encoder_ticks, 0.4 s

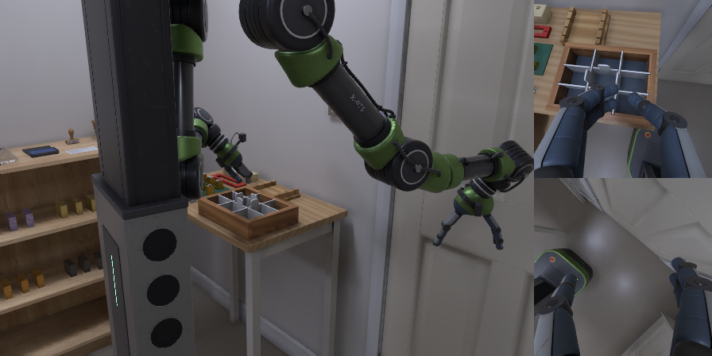R joints 6 37 52 29 -115 36, 651 -213 117, 13 10 -99, 78 -63 4, 126, tips 0 -75 146, 12 74 147, -12 74 147. L joints 60 -27 133 50 -107 42, 326 373 182, 57 21 -79, 21 -97 -11, 13, tips 0 15 146, 12 -15 147, -12 -14 146. Torso joints 739. Base. Camera -355 -880 639, 50 81 -31, 85 -52 0
2111,2469,2642,2377,735,2459,126,0,-75,146,12,74,147,-12,74,147,2728,1739,3561,2613,830,2521,13,0,15,146,12,-15,147,-12,-14,146,739,0,0,2048

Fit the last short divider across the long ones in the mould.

2111,2469,2641,2377,735,2458,126,0,-75,146,12,74,147,-12,74,147,2751,1717,3581,2620,821,2499,13,0,15,145,12,-14,147,-12,-14,147,739,0,0,2048
